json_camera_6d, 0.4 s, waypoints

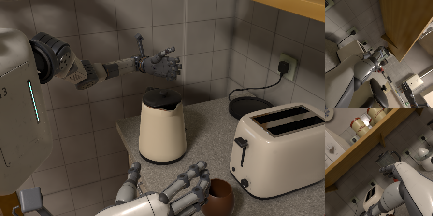R 7 98 494, 38 -48 79, 88 -6 -46, 96, tips 15 -12 123, 21 106 124, 4 106 125, -13 107 122, -28 104 102. L -11 -132 1009, -10 34 -94, -99 7 13, 0, tips 64 -96 79, 23 -81 105, 5 -84 111, -14 -79 105, -31 -69 91. Camera 1548, -1 -87 -50
{"right": {"position": [0.007, 0.098, 0.494], "rotation": [-0.270, -0.877, -0.398, 0.884, -0.061, -0.464], "gripper": 0.096, "thumb": [0.015, -0.012, 0.123], "index": [0.021, 0.106, 0.124], "middle": [0.004, 0.106, 0.125], "ring": [-0.013, 0.107, 0.122], "little": [-0.028, 0.104, 0.102]}, "left": {"position": [-0.011, -0.132, 1.009], "rotation": [-0.106, -0.939, -0.326, -0.989, 0.065, 0.134], "gripper": 0.000, "thumb": [0.064, -0.096, 0.079], "index": [0.023, -0.081, 0.105], "middle": [0.005, -0.084, 0.111], "ring": [-0.014, -0.079, 0.105], "little": [-0.031, -0.069, 0.091]}}

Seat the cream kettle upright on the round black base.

{"right": {"position": [0.007, 0.099, 0.495], "rotation": [-0.270, -0.876, -0.399, 0.884, -0.060, -0.464], "gripper": 0.096, "thumb": [0.015, -0.012, 0.123], "index": [0.021, 0.106, 0.124], "middle": [0.004, 0.106, 0.125], "ring": [-0.013, 0.107, 0.122], "little": [-0.028, 0.104, 0.102]}, "left": {"position": [-0.010, -0.045, 1.059], "rotation": [-0.107, -0.939, -0.327, -0.989, 0.066, 0.134], "gripper": 0.000, "thumb": [0.064, -0.096, 0.079], "index": [0.023, -0.081, 0.105], "middle": [0.004, -0.085, 0.111], "ring": [-0.014, -0.079, 0.105], "little": [-0.031, -0.068, 0.091]}}
